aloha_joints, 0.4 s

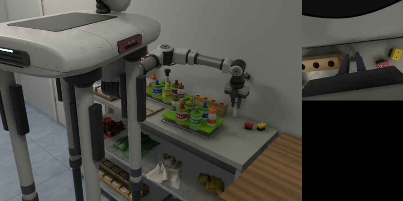R joints 5 99 96 85 95 83 100, 689 -433 76, 25 -5 -97, -18 -98 0, 19. Torso joints 603. Base. Camera -710 -616 709, 82 39 -42, 44 -90 2
[0.083, 1.726, 1.667, 1.482, 1.659, 1.442, 1.749, 0.17, 0.603, 0.000, 0.000, 0.000]

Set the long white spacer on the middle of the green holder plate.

[0.021, 1.795, 1.587, 1.574, 1.598, 1.514, 1.727, 0.00, 0.603, 0.000, 0.000, 0.000]
